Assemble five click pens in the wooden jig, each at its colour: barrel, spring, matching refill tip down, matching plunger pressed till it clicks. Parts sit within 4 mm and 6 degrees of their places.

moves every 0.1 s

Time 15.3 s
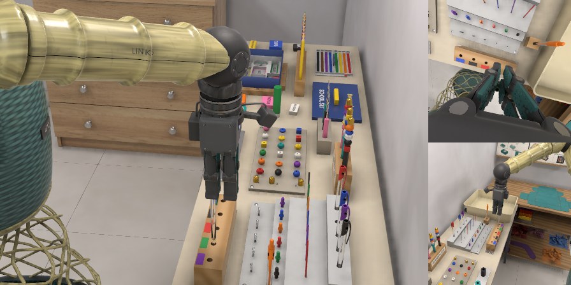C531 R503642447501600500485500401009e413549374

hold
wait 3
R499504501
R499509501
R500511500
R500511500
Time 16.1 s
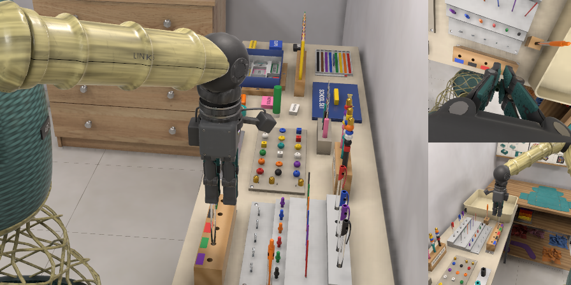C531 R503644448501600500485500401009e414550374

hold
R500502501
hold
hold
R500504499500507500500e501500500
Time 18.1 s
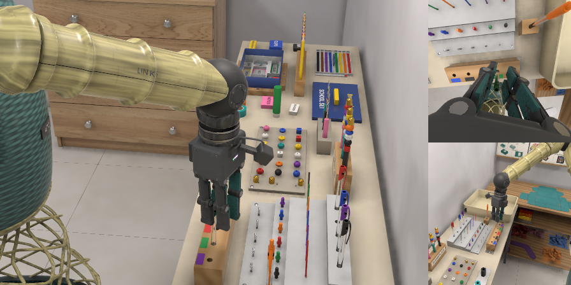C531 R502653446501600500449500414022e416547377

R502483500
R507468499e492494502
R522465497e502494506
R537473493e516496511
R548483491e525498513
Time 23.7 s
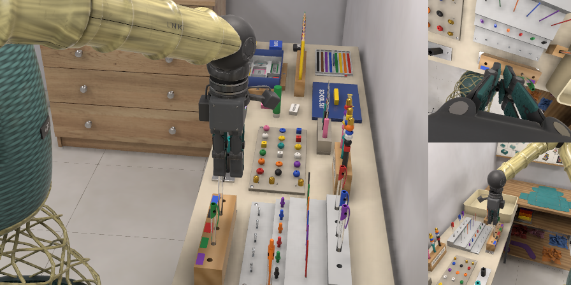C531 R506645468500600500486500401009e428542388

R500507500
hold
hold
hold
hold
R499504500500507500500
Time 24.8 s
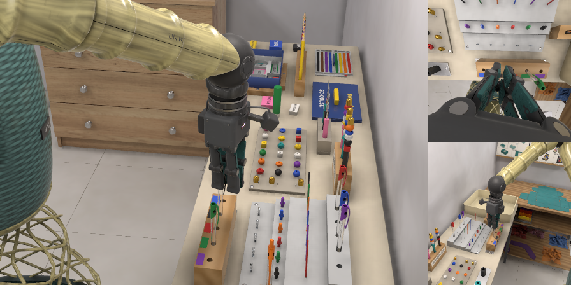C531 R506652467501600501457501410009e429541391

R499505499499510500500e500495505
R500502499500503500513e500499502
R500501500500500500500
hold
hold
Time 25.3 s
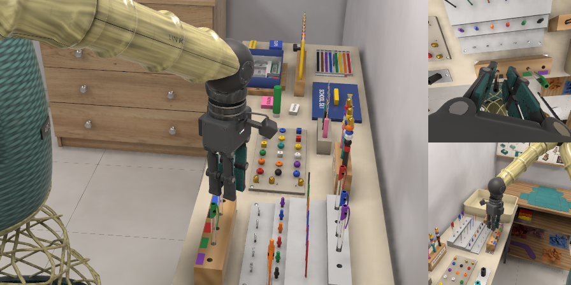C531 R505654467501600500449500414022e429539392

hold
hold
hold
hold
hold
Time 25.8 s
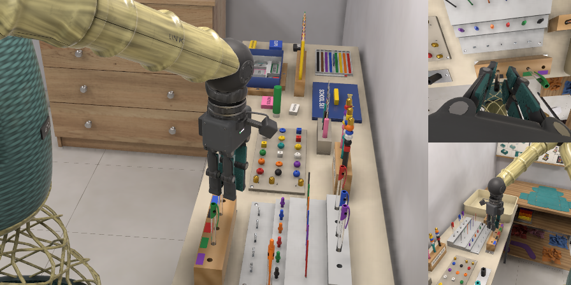C531 R505653467501600500449500414022e429539392

hold
R502483500
R507467499e488495498
R520464496e496498499
R535472492e508501504
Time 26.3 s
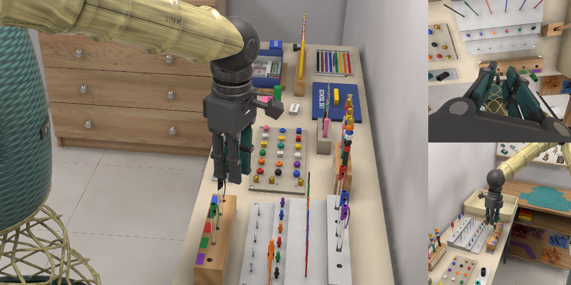C531 R508644466501600500449501414022e427538392

R546482490e519504508
R549490489e525507510
R551495489e528509512
R552499489e530511513
R552501489e531512513
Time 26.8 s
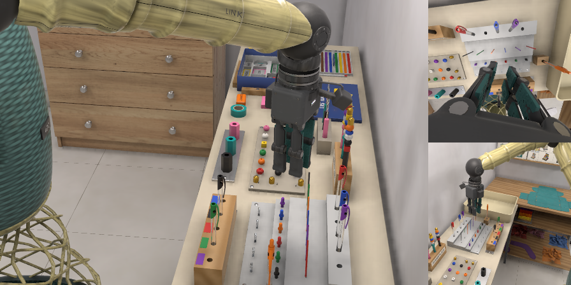C531 R536637460500600500449500414022e440542398

R551503489e531513514
R549508489e531515514
R544514491e530517513
R527525494e522516507
R509534498e514513501
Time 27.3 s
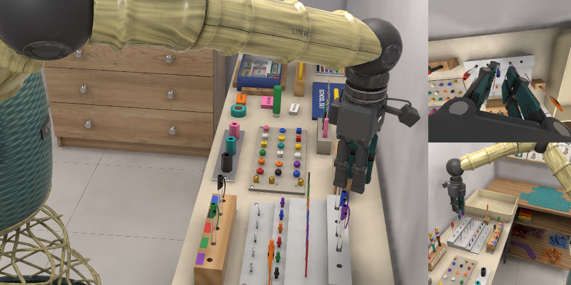C531 R559643455499600500449500414022e455550404

R500531500e508509499
R499521501e505506499
R499510501
R499503500500500500500
hold
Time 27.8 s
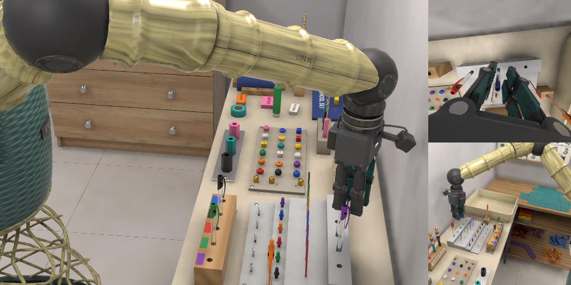C531 R559653455500600500449500414022e458553404

hold
R500500501500500500478
hold
hold
hold
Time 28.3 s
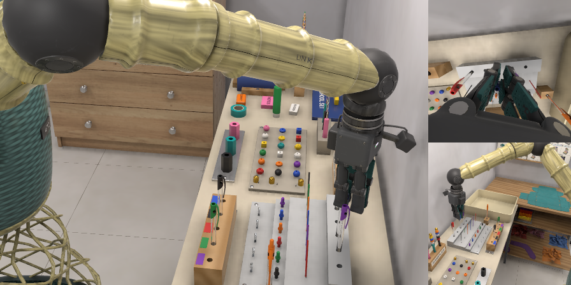C531 R559653455500600500449500414009e458553404

R500497500
R500482500
R500464501e490489501
R499450501e488486502
R498446501e486484503
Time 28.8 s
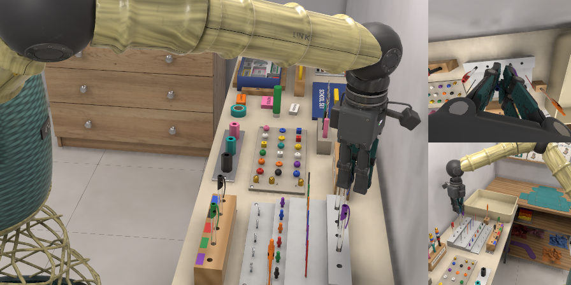C531 R559640455500600500449500414009e454549404

R489451506500497500500e483483501
R477459511500493500500e479483497
R463473518499491500500e475484493
R454487522499491500500e474486490
R451498524500491501500e475489489
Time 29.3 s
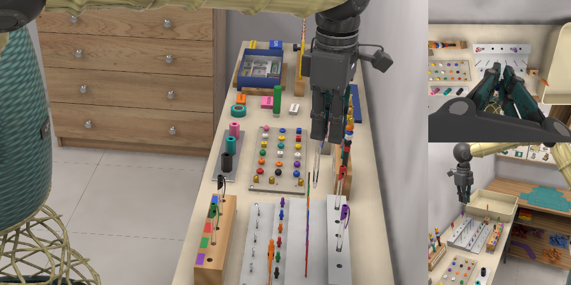C531 R547622460501600499458500409009e442540402

R450502524501491501500e476492489
R450506524500491501500e478494489
R450508524500491501500e481495490
R451514523500490501500e484497491
R455522521500491501500e489500492
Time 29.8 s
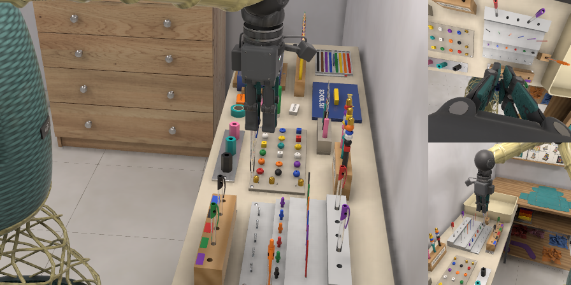C531 R517625474501600499476500403009e431537397

R467531516501492501500
R480535510501493501500
R491531505
R497522502500499500500e508506499
R500511500e505504498
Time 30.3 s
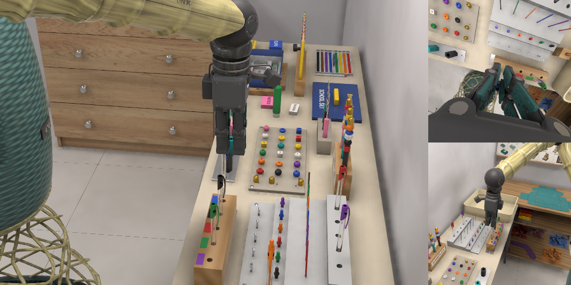C531 R507640479501600500485500401009e432539395

hold
hold
hold
R499504501
R499509501
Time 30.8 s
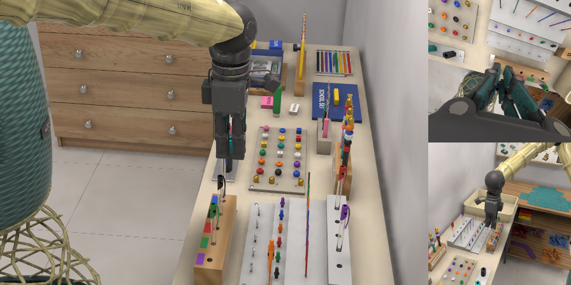C531 R507643479501600500485500401009e433539395

R500511500
R500511500
hold
hold
hold
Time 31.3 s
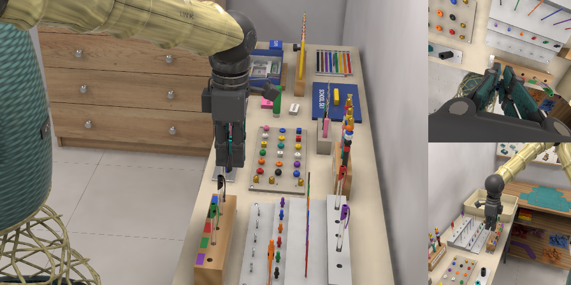C531 R507646479501600500485500401009e435540396

R500500500
R500501500500501500500
R500505500500507500500
R500508499500514500500e501498504
R499511498500517500500
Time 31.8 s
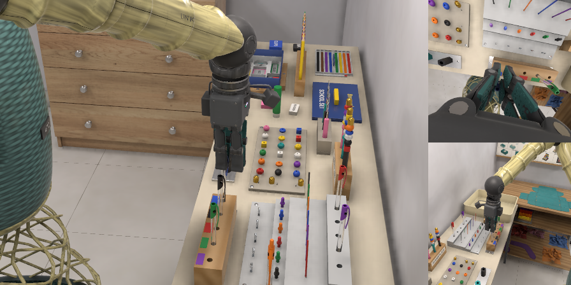C531 R507649478501600500472500404009e435539397

R499512498500517500500
R499510498500517500500
R499508499500516500500
R499505499500510500500e501497504
R499502500500503500513e501501499
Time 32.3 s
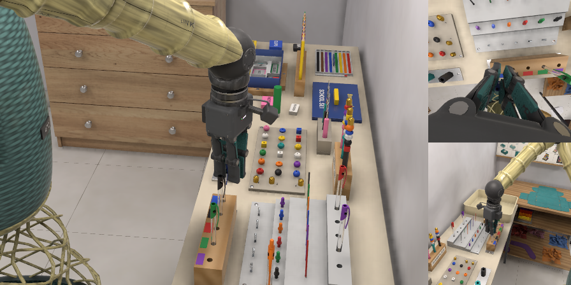C531 R507653477501600500449500414009e435536401

hold
R500501500500500500500
hold
hold
hold
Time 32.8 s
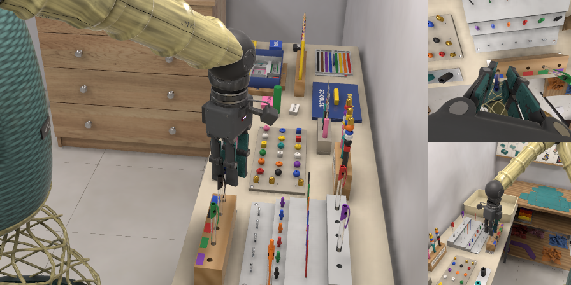C531 R507653477501600500449500414022e435536401

hold
hold
hold
R500484500
R502467500e486493497
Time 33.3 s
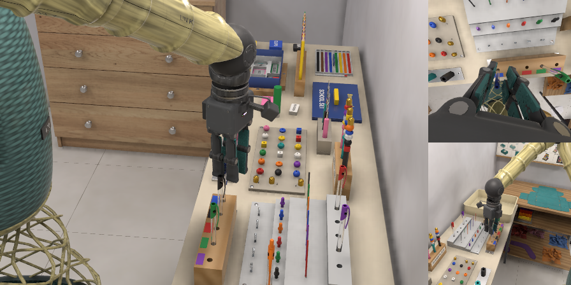C531 R507649477501600500449500414022e434536400

R511458500e489494498
R522461500e498497503
R536473499e510501508
R545484498e521505512
R549494498e528508515
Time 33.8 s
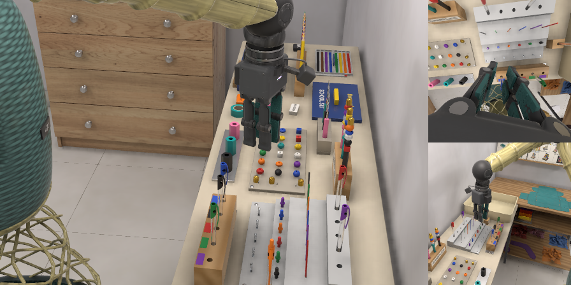C531 R524633476500600500449500414022e435535403

R551499498e531510516
R551501498e532511516
R550502498e531513517
R550504498e531514518
R549506497500500500500e531516517
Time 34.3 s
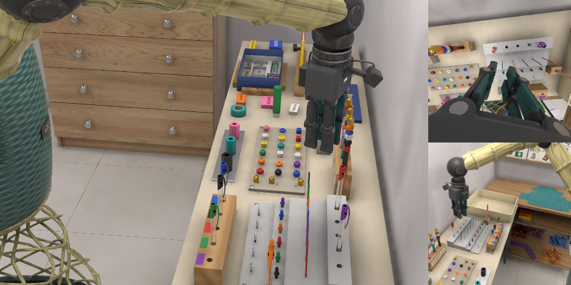C531 R551634475500600500449500414022e452542412

R542515498e529517515
R531526499e524518511
R517533499e518516505
R506535499e511513500
R499529500e507509499
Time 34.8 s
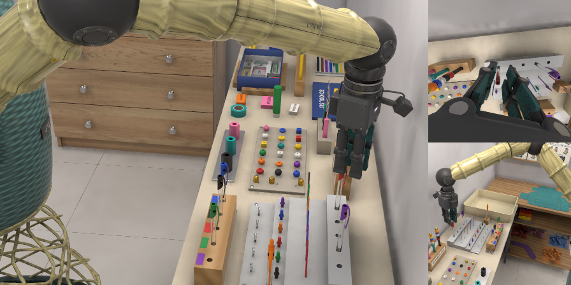C531 R562649474499600500449500414022e464551417

R499520501
R500510500
hold
R499500500
hold
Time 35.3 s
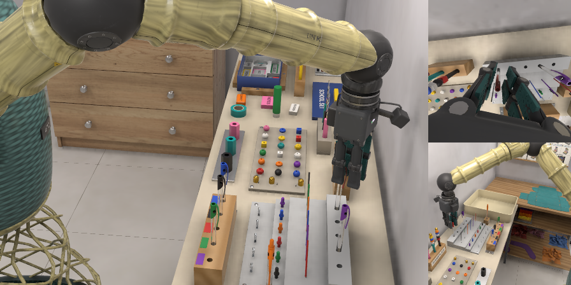C531 R562653474500600500449500414022e466552417

hold
hold
R500500500500500500478
hold
hold
hold
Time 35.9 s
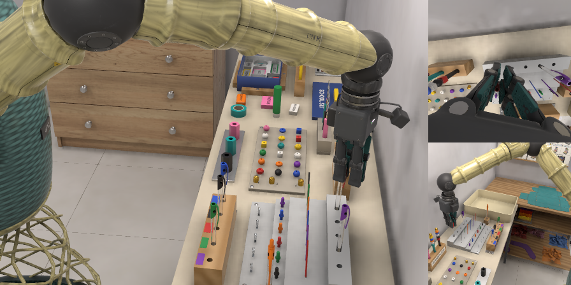C531 R562653474500600500449500414009e466552417

hold
hold
R500490501
R500475501
R499460501e489488500
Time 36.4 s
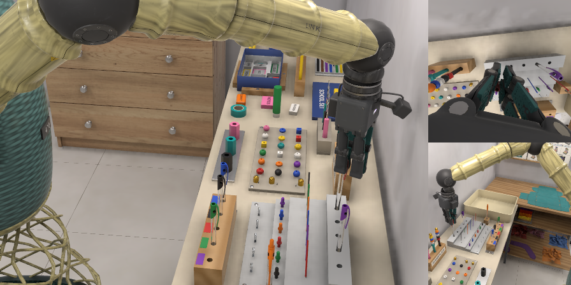C531 R562646474500600500449500414009e464550417

R499452501e488487499
R496451499500499500500e485485498
R489454497500496500500e481484495
R476463494500494500500e475485486
R462476490500493500500e469487476
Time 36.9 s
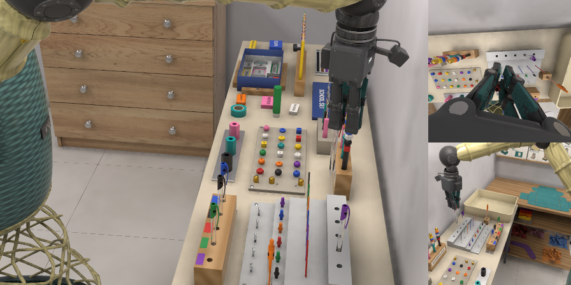C531 R554623472501600500454500411009e454542414

R454489487500492500500e465491470
R451497486500492501500e465495469
R450501486500492501500e465498468
R451503486500492501500e465501468
R451506486500491501500e466504469
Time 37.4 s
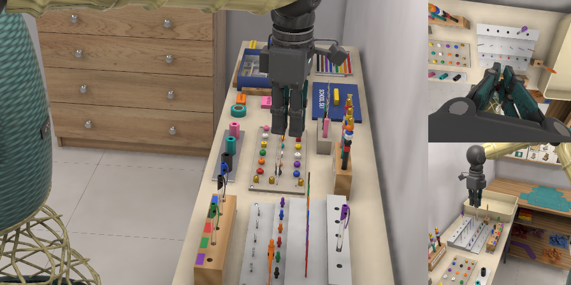C531 R528622465501600501468501405009e435540396

R451509486500491501500e467507469
R453513487500492501500e469509470
R455519488500492501500e473513471
R464526490500493501500e481515476
R477532494500494501500e493514483
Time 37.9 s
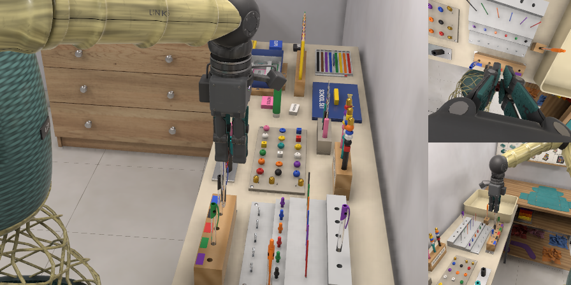C531 R507631459501600501482501402009e419545380

R489531498500495501500e502511491
R496524500e505507496
R499514500e504504499
R500505500e502501500
Re501500500
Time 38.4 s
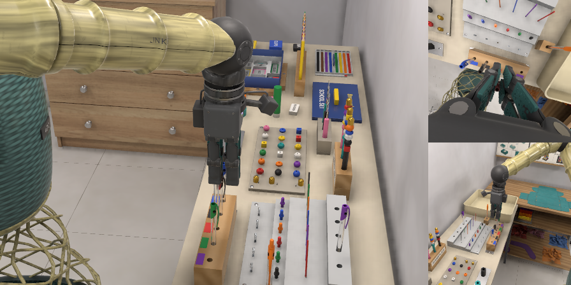C531 R504641458500600501486501401009e421549378

hold
R500500501
hold
hold
hold
R500500501
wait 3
R500501500
R500503500
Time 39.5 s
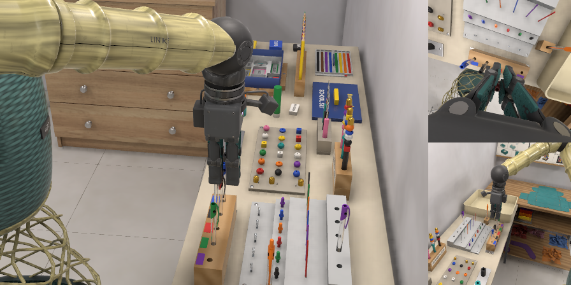C531 R504642458500600501486501401009e421549378

R500505500
R500506500
R500508500
R500509500
R500507500
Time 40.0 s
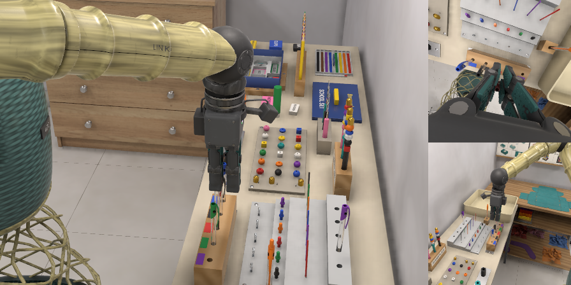C531 R504646458500600501486501401009e422549378

hold
hold
hold
R500499501
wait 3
R499504499500508500500e500500500
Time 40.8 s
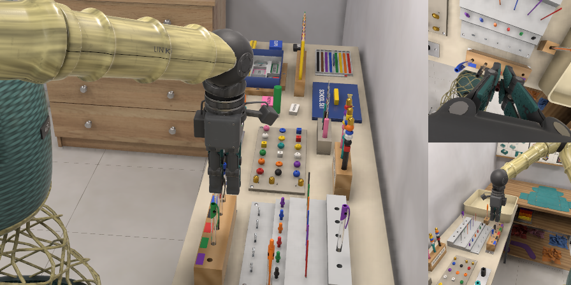C531 R504646458500600501486501401009e423549378

R499508498500515500500e500498502
R499511498500517499500e501497504
R500511499500517499500e501496505
R499510498500517500500e501495506
R499508498500516500500e501495505
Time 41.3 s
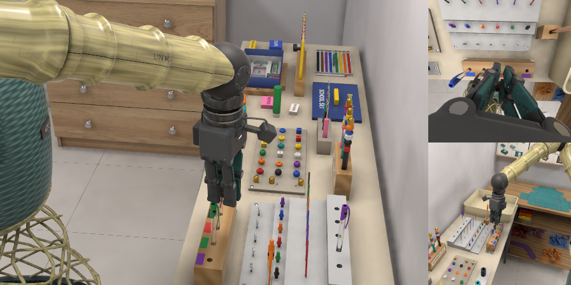C531 R504652457501600501457501410009e423547380

R499505499500510500500e501497503
R499502501500504500513e501499502
hold
hold
R500500500
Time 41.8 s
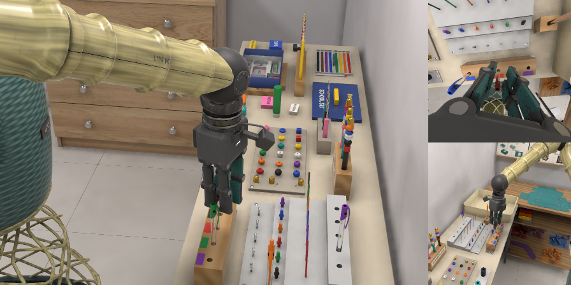C531 R504653457501600501449501414022e423547381

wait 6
R500500500
hold
hold
R502484500
R508468499e492493502
R522465496e501495505
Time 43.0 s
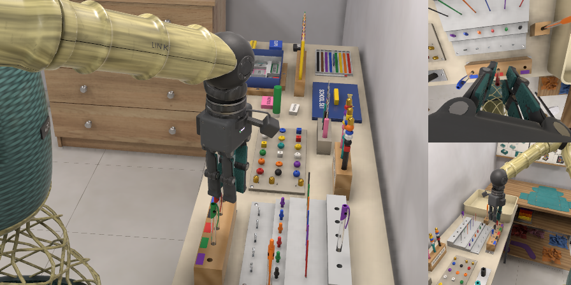C531 R505647456501600501449501414022e421545381

R537473493e513498509
R548484490e522500513
R550490489e528503515
R550493490499500500500e530505515
R551496489e531506516
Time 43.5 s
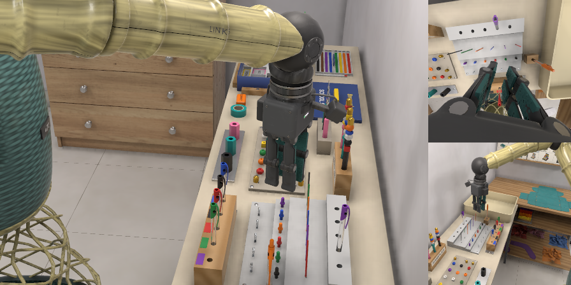C531 R532637450500600500449500414022e432546388

R552499489e532508516
R551501489e532510516
R548508490e533512516
R543516492e531514514
R527527495e523515508
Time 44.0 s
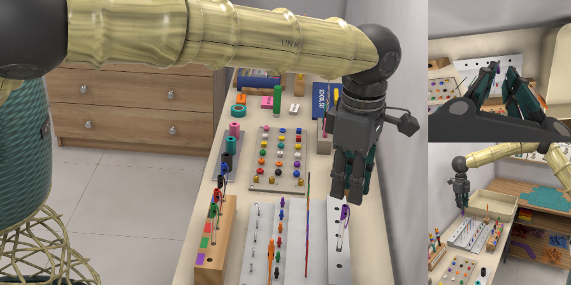C531 R557642445500600500448500414022e450552396

R509534498e513513501
R500530499
R499521500
R499510501500500500500
R499503501
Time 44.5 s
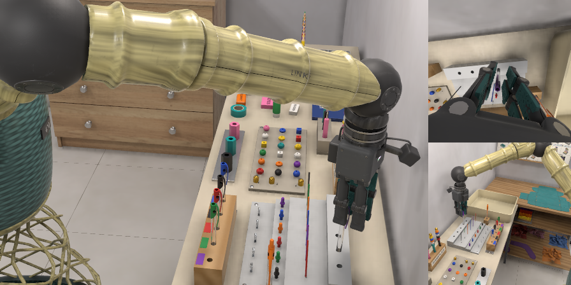C531 R557653445500600500448500414022e454556397

hold
hold
R500500501500500500478
hold
hold
hold
